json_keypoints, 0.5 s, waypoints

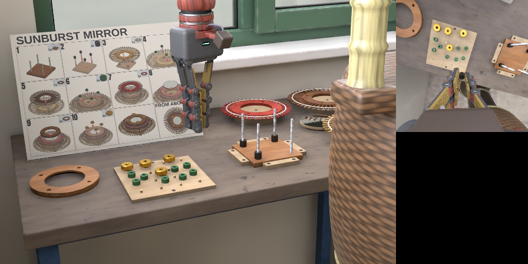R 349 322 137, 0 1 -100, 40 -92 -1, 13. Camera -647 569 474, 92 -23 -33, -25 -97 -3
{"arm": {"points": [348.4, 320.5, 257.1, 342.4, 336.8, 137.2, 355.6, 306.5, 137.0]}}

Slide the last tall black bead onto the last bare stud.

{"arm": {"points": [404.7, 137.5, 261.2, 399.1, 150.8, 141.2, 410.8, 124.1, 141.3]}}
